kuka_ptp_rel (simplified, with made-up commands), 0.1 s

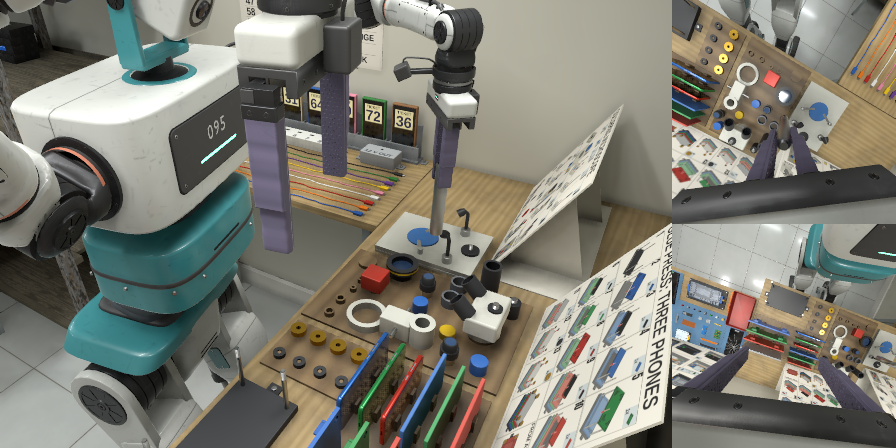R joints 157 35 -125 88 -39 103 -137, 383 -217 1256, 0 0 -100, 0 100 0, 128. L joints 121 52 -110 104 110 -90 75, 443 258 1042, 0 -1 -100, -44 90 0, 24. Torso joints 367. Base. Camera 551 -603 1503, -29 78 -55, 94 33 -2

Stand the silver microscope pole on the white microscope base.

L: PTP_REL {A1 -0.25, A2 0.12, A3 -2.03, A4 -3.98, A5 -0.54, A6 0.65, A7 5.72}
L: GRIP(11.3)
